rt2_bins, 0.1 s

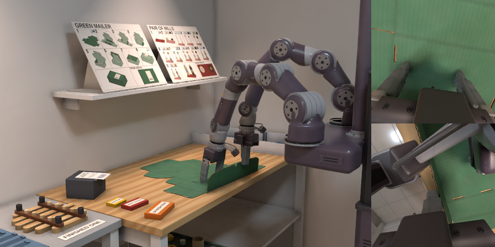R 415 -56 76, 0 6 -100, 99 -13 -1, 0. L 526 33 17, 19 0 -98, -2 -100 0, 94. Base. Camera -542 1563 574, 61 -77 -18, -79 -62 0

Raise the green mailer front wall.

0 134 126 127 132 128 122 255 128 128 128 128 128 128 0 128 128 128
